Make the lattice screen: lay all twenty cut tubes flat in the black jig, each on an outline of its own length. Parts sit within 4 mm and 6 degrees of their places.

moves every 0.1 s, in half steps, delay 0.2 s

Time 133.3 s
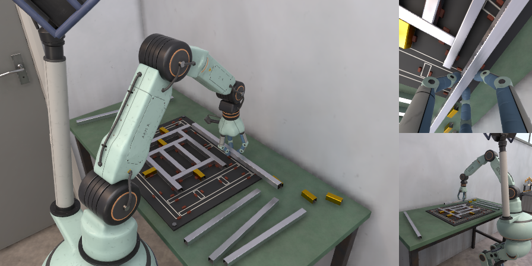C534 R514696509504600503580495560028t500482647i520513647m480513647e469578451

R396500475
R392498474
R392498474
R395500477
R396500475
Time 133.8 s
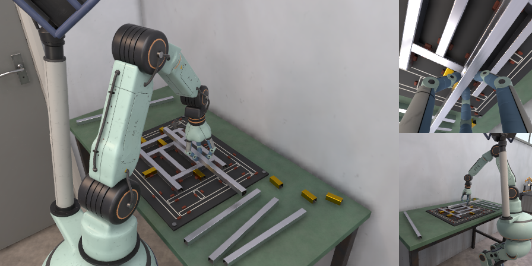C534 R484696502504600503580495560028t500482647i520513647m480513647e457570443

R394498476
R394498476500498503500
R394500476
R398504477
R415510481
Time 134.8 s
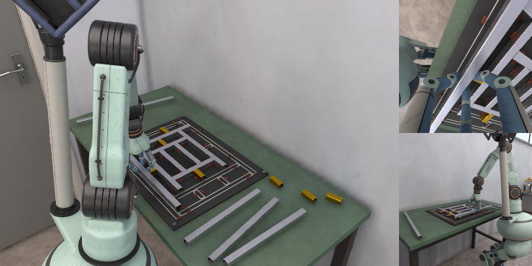C534 R437699490504600503580495560028t500482647i520513647m480513647e447567438

hold
hold
hold
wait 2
R503508500
R503516500501500498500
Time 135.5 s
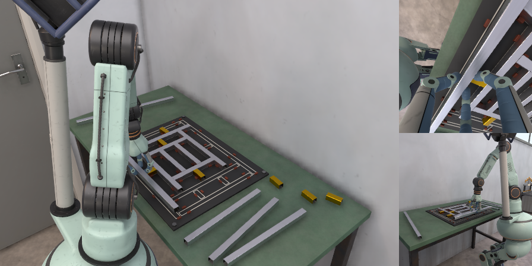C534 R436700490503600503580496560028t500482647i520513647m480513647e447567438

R502518501
R502518501
R503516500
R502512501
R500510500
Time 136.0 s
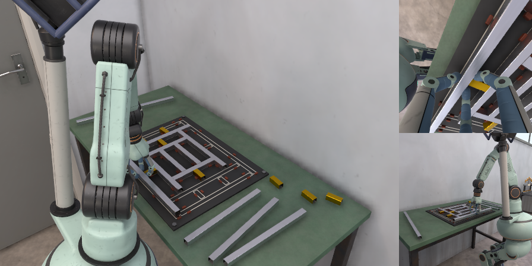C534 R437705491504600503580495560028t500482647i520513647m480513647e447569443

R500508500
R500504500
R500500500
hold
hold
R500500500t500506497i499496499m502496499
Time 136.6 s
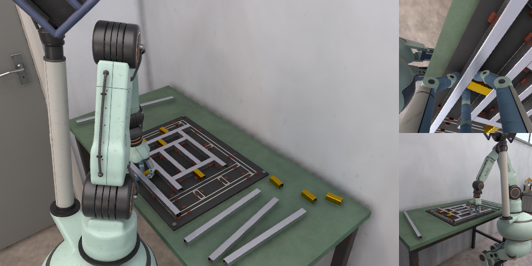C534 R437707491504600503580495560028t500481647i520513647m480513647e447569446

Rt500501500i499500500m501500500
Rt500498500i502501500m498501500
R500498500t500496500i504502500m496502500
R500488500t500488499i509504500m491504500
R503476500500498500500t500490499m492503500
R521466496500494500500t500494500i502500500m497500500
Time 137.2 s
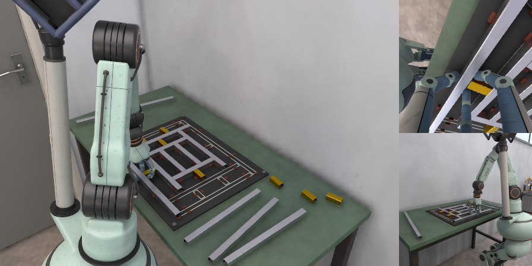C534 R437706491504600503580495560038t500475647i524515647m477515647e447569444

R543464494500488500500t500499500
R573476487500480500500t500501500
R596490483497472500500m501499500
R606498480497470500500
R606500477498468499500
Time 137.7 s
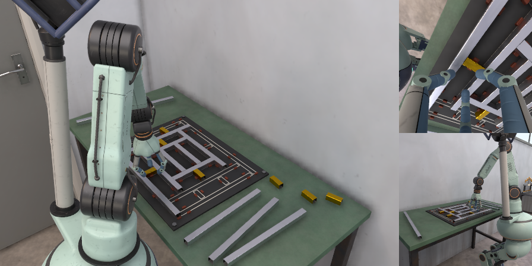C534 R452699488502600503569496572045t500470647i526515647m473515647e450566434

R605500472500466497500
R606500467498464499500
R604500463498464499500
R604500461497464497500
R599500457497464497500
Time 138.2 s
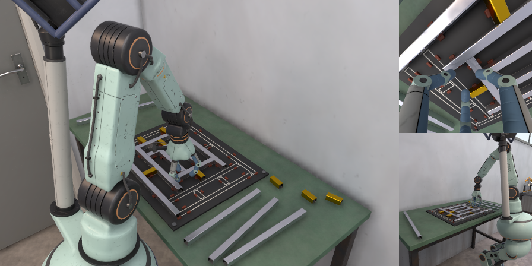C534 R481699480500600504543497590044t500470647i526515647m474515647e454567432

R597502450497462497500
R592502446497462497500
R586500444497464497500
R584500437498462499500
R578502435498462499500
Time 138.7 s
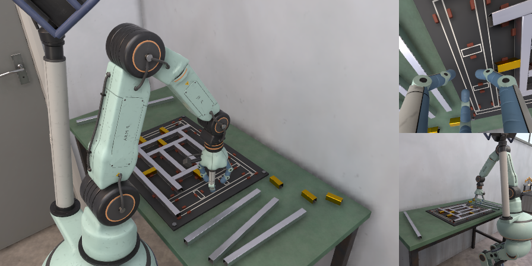C534 R507699466499600503509498600044t500470647i526515647m474515647e461569433

R572502433497462497500
R569502427497462497500
R564502423497462497500
R560502420497462497500
R554502417497462497500
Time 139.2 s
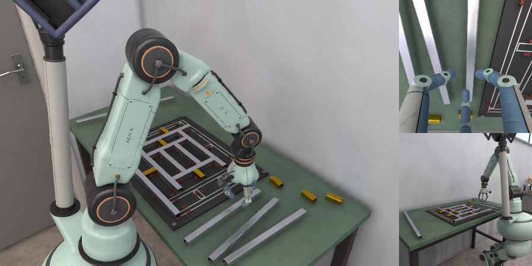C534 R526699447499600502473498596044t500470647i526515647m474515647e470572431

R548504418497464497500
R537510429497470497500
R527514442498478499500
R516516461497484500500
R508516481497492500500
